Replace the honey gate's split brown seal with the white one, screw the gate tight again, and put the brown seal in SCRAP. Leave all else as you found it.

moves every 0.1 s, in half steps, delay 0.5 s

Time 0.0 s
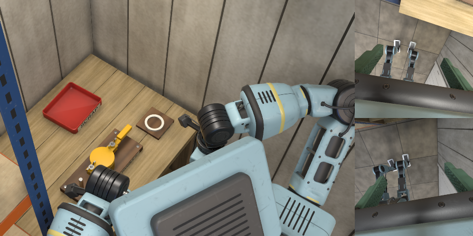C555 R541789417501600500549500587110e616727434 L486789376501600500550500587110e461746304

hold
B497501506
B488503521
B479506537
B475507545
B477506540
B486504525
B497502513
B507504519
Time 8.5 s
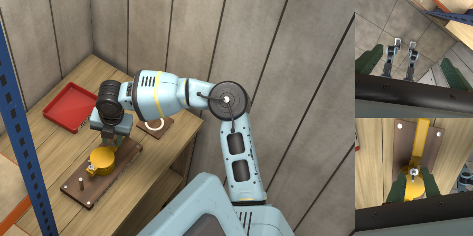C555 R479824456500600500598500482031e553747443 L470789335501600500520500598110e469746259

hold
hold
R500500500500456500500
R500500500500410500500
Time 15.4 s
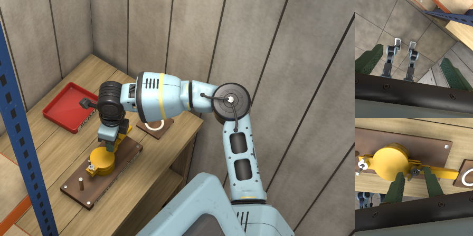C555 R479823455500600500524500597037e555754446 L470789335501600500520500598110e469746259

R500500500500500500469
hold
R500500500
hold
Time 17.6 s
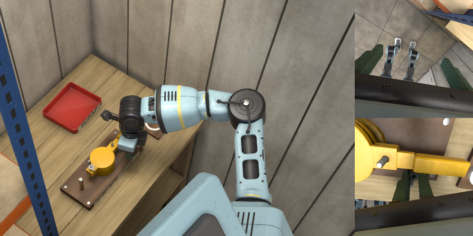C555 R493840457500600500523500597016e568766451 L470789335501600500520500598110e469746259

hold
R500496500
R500476500
R500452500
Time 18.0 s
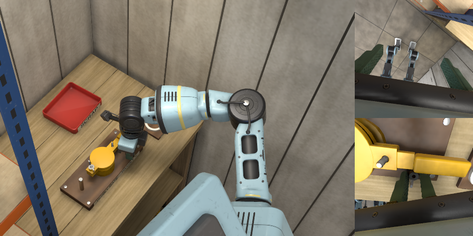C555 R493840457500600500523500597027e568766451 L470789335501600500520500598110e469746259

R500432500
R497426496500502500503
R481434483500516500500
R460448468500530500500
R443468455500536498500
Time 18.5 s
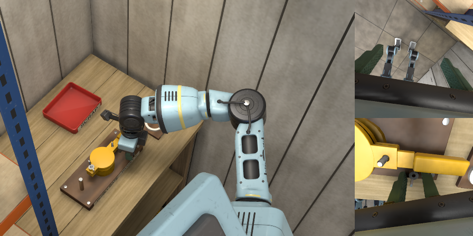C555 R493838457500600500523500597028e568765451 L470789335501600500520500598110e469746259

R436484448500538500500
R434494447500540500500
R434500447498540500500
R436510450498538502500
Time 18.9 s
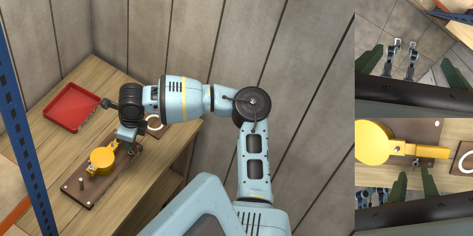C555 R491823455500600500528500596028e568760449 L471789335501600500520500598110e469746259

R444518457500534502500
R467522475500520500500
R490520492
R500512500
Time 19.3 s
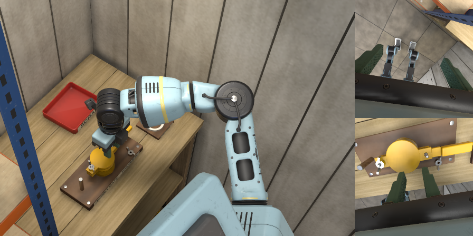C555 R478818445501600501554499584031e554748444 L470789335501600500520500598110e469746259

hold
hold
hold
R521500490500498502506
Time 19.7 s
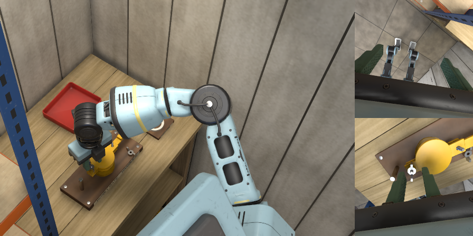C555 R467822436501600500572499569031e541744438 L470789335501600500520500598110e469746259

R542502485500494502500
R548500506500492500500
R540500532500492500500
R514500546500494498500
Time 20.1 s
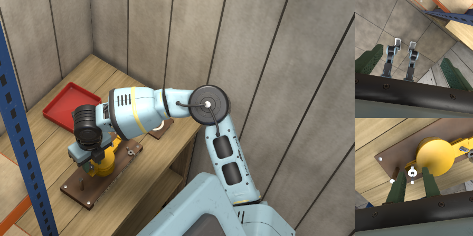C555 R467823436501600500573500569031e540745438 L470789335501600500520500598110e469746259

R484500549500494498500
R461500541500492500500
R450500527502492500500
R453500496502494500500
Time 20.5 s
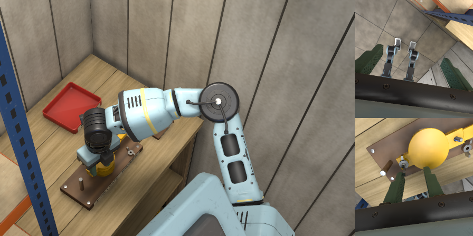C555 R474823435499600500570500571038e548745441 L471789335501600500520500598110e469746259

R462498466500494502500
R488498455500492502500
R516500454500492500500
R538500463500494500500
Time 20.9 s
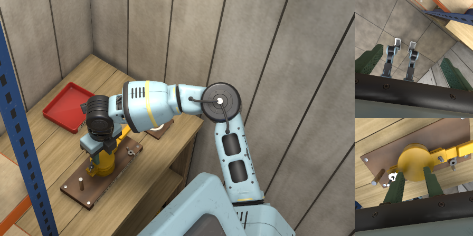C555 R472823444500600499566500575037e547748442 L471789335501600500520500598110e469746259

R549500477500494500500
R546500510498492500500
R535502539498492500500
R506502548500492498500
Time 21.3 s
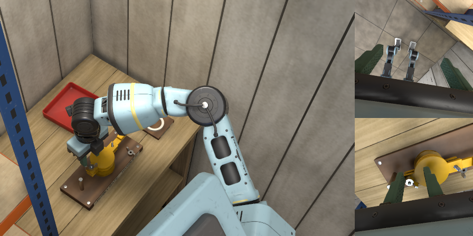C555 R465823440500600500562500579037e539746439 L470789335501600500520500598110e469746259

R475500545500494498500
R453498533502494500500
R447498520502494500500
R454500490500492500500
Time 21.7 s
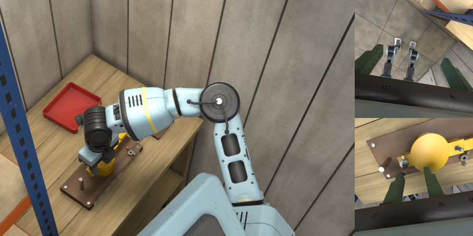C555 R474823436499600500557500582038e548746442 L470789335501600500520500598110e469746259

R469500463500492502500
R498500454500492502500
R523498457500494500500
R543498470500494500500
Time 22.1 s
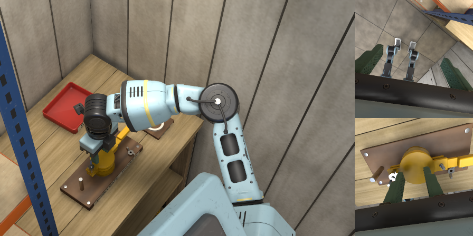C555 R470823445500600500553500585037e545748442 L471789335501600500520500598110e469746259

R552500487500492500500
R546500516500492500500
R528502542500494498500
R496502547500494498500
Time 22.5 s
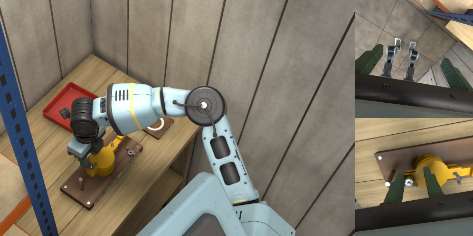C555 R464823440500600500547500588037e539747439 L470789335501600500520500598110e469746259

R468502540500492500500
R450498525500492500500
R445498512500494500500
R456500481500494500500
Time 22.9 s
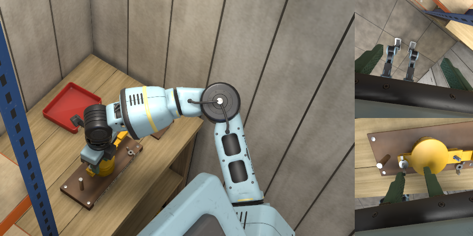C555 R474823437499600500543500590038e548748442 L471789335501600500520500598110e469746259

R474500456500492502500
R504498453500492502500
R530498462500494502500
R549500479500494500500
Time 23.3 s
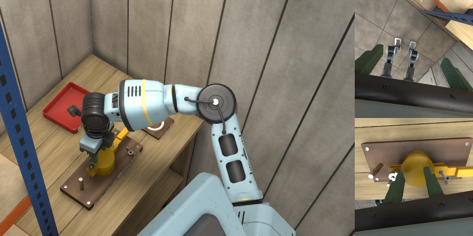C555 R469823445500600500537500593037e544749442 L471789335501600500520500598110e469746259

R554500497500492498500
R541500523500492500500
R520502545500492500500
R490502546500494498500
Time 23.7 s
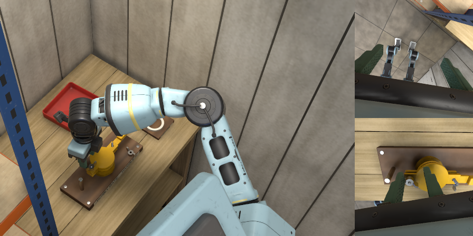C555 R464823439500600500532500595037e538748439 L470789335501600500520500598110e469746259

R462500537500494498500
R446498516500492500500
R443498500502492502500
R459500473502494502500
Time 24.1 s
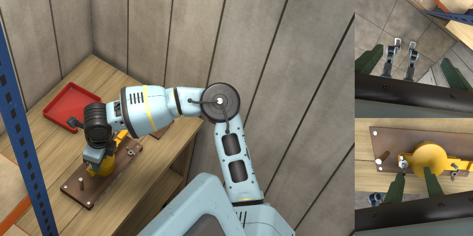C555 R473823438499600500527500596038e548749443 L471789335501600500520500598110e469746259

R481500451500494500500
R512498453500492500500
R533500466
R527504483498512500500
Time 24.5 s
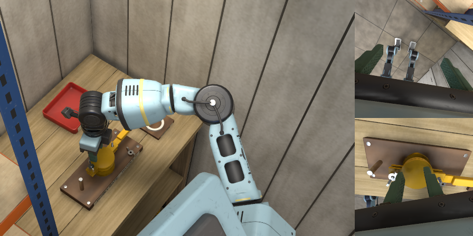C555 R467823446500600499522501598037e542750441 L471789335501600500520500598110e469746259

R509508492498530500494
R499514496500538500500
R498516498500536500500e495492493
R500510500500524500500
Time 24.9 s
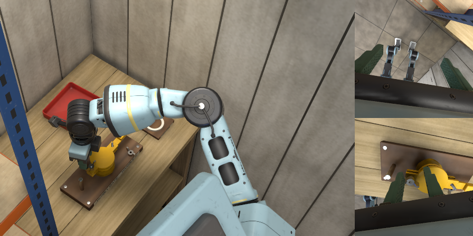C555 R463823438500600500516500599037e538748439 L470789335501600500520500598110e469746259

hold
R502500500
R500502500500500500469
hold
